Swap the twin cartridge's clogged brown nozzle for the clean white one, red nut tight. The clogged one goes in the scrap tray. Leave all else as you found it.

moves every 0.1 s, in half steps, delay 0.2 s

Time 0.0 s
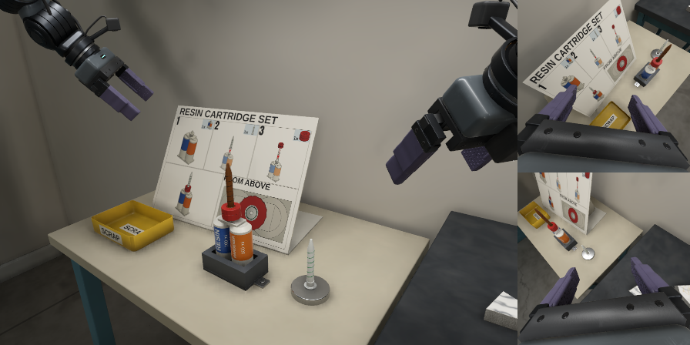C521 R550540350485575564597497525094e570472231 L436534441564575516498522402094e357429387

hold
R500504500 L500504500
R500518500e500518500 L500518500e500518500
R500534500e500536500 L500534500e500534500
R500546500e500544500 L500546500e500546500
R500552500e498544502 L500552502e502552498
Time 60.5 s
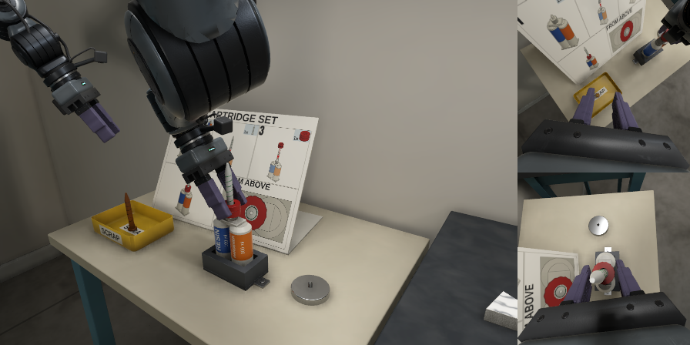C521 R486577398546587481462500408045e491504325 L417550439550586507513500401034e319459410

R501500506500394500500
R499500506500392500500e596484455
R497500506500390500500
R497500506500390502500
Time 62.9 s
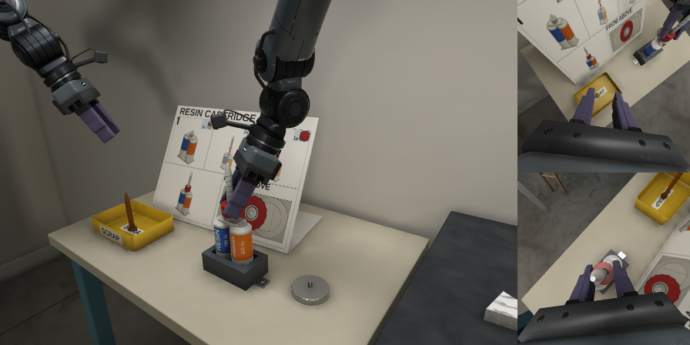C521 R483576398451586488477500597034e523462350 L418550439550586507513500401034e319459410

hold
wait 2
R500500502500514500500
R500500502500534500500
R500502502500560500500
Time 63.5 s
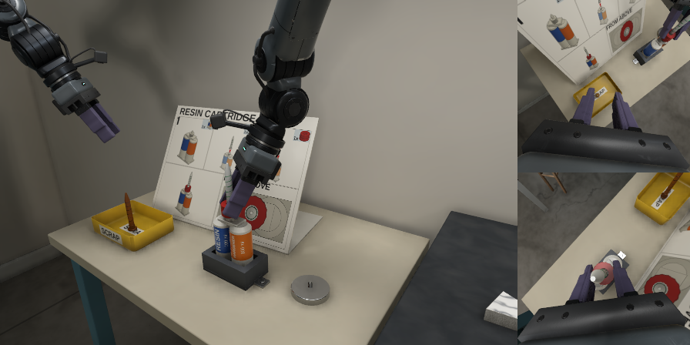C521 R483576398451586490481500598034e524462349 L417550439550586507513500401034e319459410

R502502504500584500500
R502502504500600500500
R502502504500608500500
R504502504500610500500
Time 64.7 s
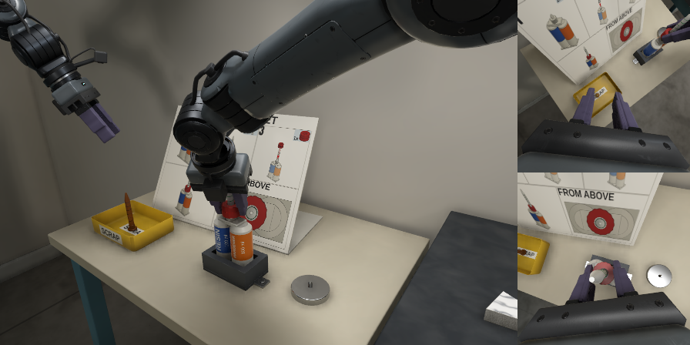C521 R485576400520587546592500460034e526495312 L417550439550586507513500401034e319459410

R502502496500610500500
R501502494502610500500 L500500500
R499502494502610500500
R498502496500604500500
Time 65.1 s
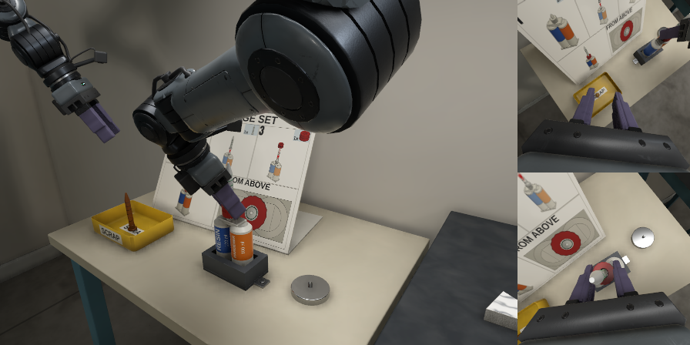C521 R486576399548587515531500405034e503505318 L417550439550587507513500401034e319459410

R498502496500592500500
R496502496502568500500
R496502498502542500511
R498502500502520500500
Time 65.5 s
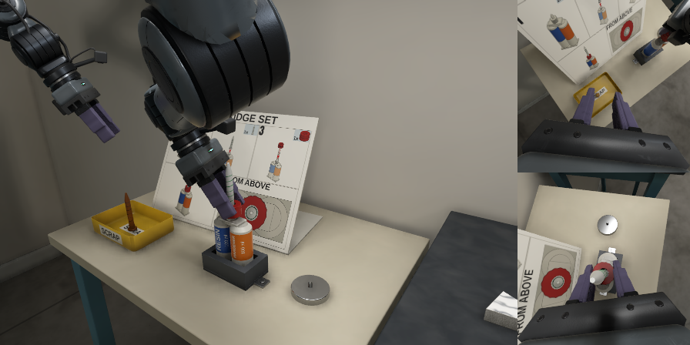C521 R486576398545586478458500409034e488503328 L417550439550587507513501401034e319459410

hold
hold
R500500502500496502500
R500500502500484502500
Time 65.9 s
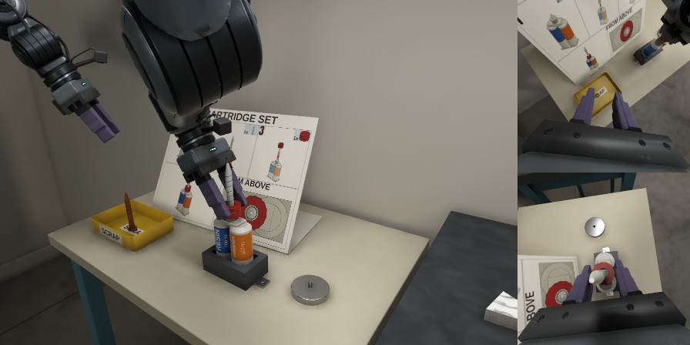C521 R485577397542586473445500416045e486502329 L417550439550586507513500401034e319459410

R502500502500468500500
R502500502500442500500
R504500504500418500500
R502500504500400500500
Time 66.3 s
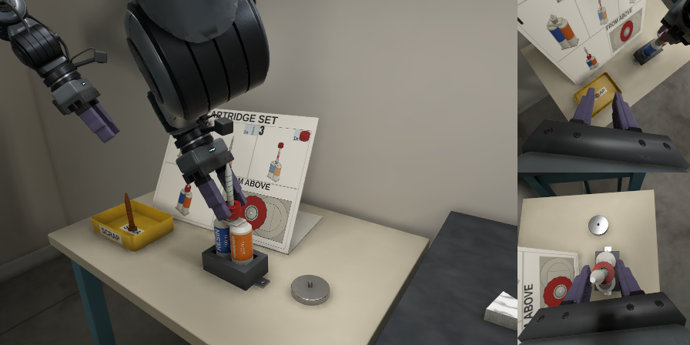C521 R486577398546587481462500407045e491504325 L417550439550586507513500401034e319458410

R499500506500394500500
R499500506500392500500e598484457
R499500506500390500500
R497500506500390502500
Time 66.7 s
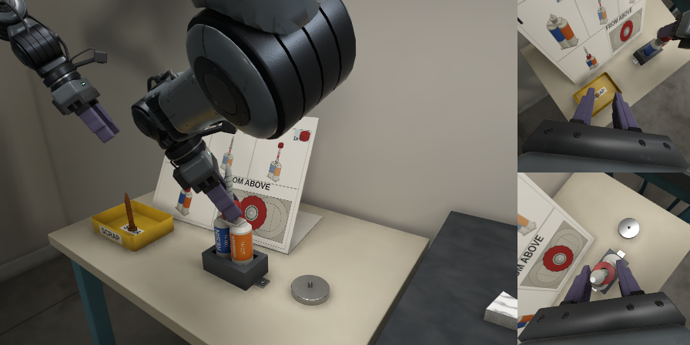C521 R485577399547586518537500407045e510503315 L417550439550586507513500401034e318458410

R495498506500390502500e601436494
R496498504500392502500
R496500502500392502500
R496500504500390502500
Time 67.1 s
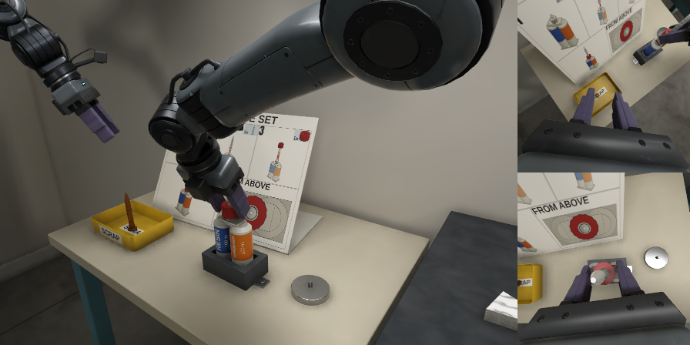C521 R484577399517587547594499466045e532490313 L417550439550586507513500401034e318458410

R496498504500388502500
R496498502502390502500
R496498500502390502500
R496498500500390500500
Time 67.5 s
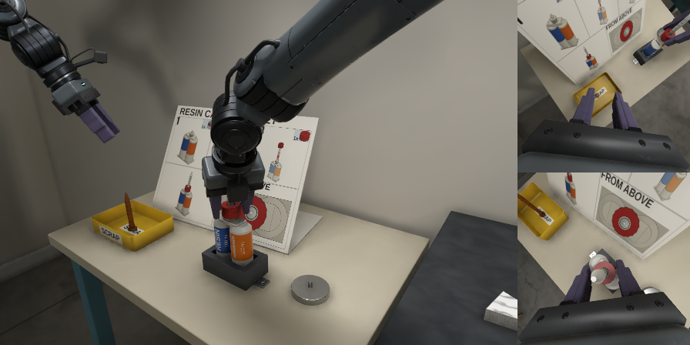C521 R483577399476587543588500548045e542476319 L417550439550586507513500401034e318459410

R498496502500392500500
R498496502500396502500
R500496500500406500500
R500496502500432500500
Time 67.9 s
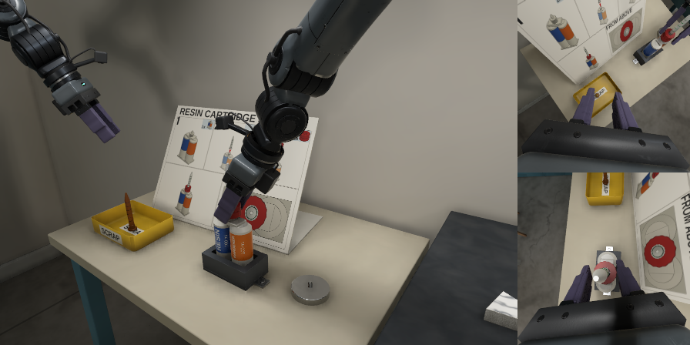C521 R483577398452587512523500597045e534466339 L418550439550586507513500401034e319459410

R500498502500458500460
R500500500500480500460
R500500502500494500460
hold
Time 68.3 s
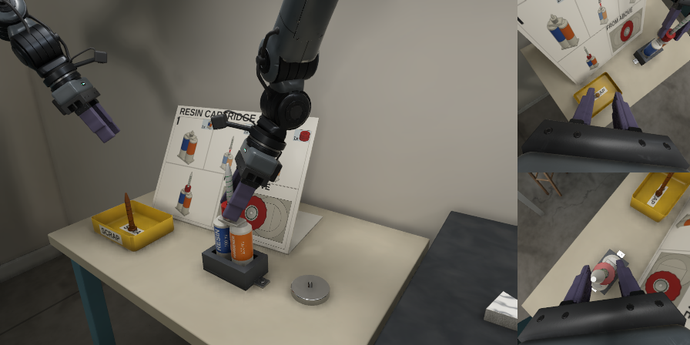C521 R483577397451586489478500598045e524462349 L417550439550586507513500401034e319459410

R500500502500500498460
R500500502500500500490
R502500502500500500490
R500498500500500500490
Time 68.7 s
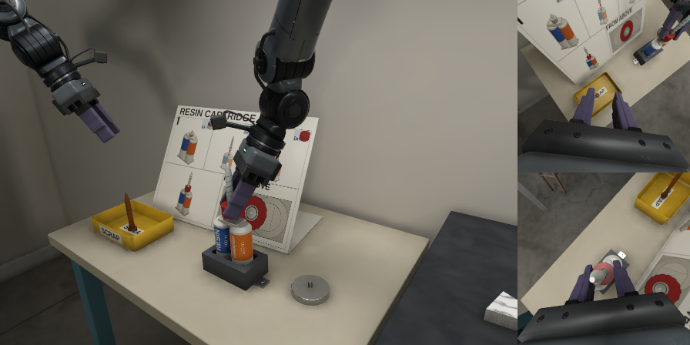C521 R483577398451587488477500597035e523462350 L417550439550586507513500401034e319459410

hold
hold
hold
hold
